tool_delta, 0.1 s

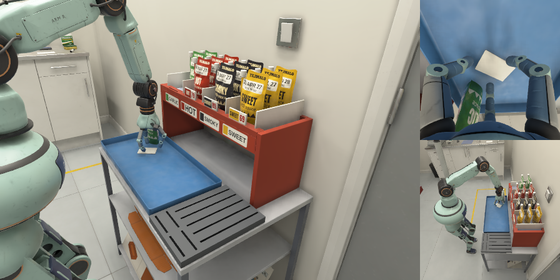R -251 532 1031, 0 100 0, -100 0 -1, 67, tips 0 -42 147, 36 20 147, -36 21 147. Base. Camera 571, 1 44 90, 100 -2 0

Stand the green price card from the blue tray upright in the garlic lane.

R499496510500500500507t500497500i503502500m497502500 B500500500
